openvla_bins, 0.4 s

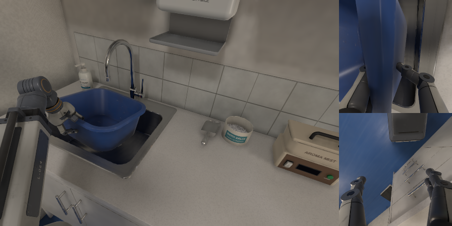R 174 479 240, -9 81 58, -37 -57 73, 126, tips 0 -75 146, 12 74 147, -12 74 147. L -388 67 723, 9 58 81, -48 74 -48, 0, tips 0 9 143, 12 -6 145, -12 -6 145. Camera 1471, 9 -81 -59

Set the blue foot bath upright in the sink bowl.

128 128 128 128 128 128 255 128 128 128 128 128 128 128 128 128 134 152 145 99 105 130 0 128 128 128 128 128 128 128 128 128
